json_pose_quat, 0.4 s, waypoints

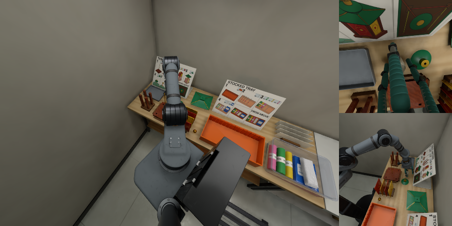R 484 -480 38, 5 -20 -98, -64 -76 12, 71. Camera -13 116 882, 37 -42 -83, -75 -67 0
{"arm": {"position": [0.484, -0.480, 0.038], "rotation": [0.084, 0.936, -0.337, 0.056], "gripper": 0.071}}

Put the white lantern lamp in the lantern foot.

{"arm": {"position": [0.484, -0.447, 0.043], "rotation": [0.179, 0.923, -0.336, -0.061], "gripper": 0.072}}
